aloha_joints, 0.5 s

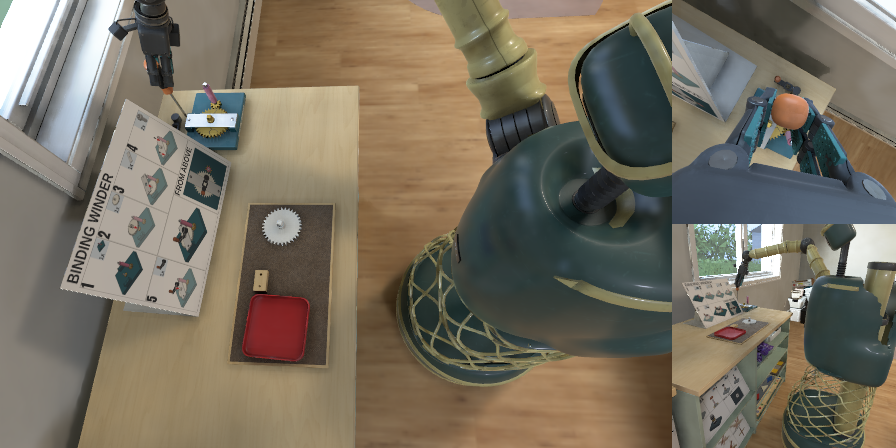R joints 145 35 23 83 -43 -55 3, 884 -400 971, 34 9 -94, 19 -98 -2, 31. Torso joints 405. Base. Camera 395 269 1668, 8 -37 -93, -100 -2 -8
[2.533, 0.617, 0.393, 1.449, -0.751, -0.952, 0.059, 0.28, 0.405, 0.000, 0.000, 0.000]

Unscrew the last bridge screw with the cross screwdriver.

[2.562, 0.274, 0.105, 1.433, -0.626, -0.931, 1.031, 0.00, 0.404, 0.000, 0.000, 0.000]
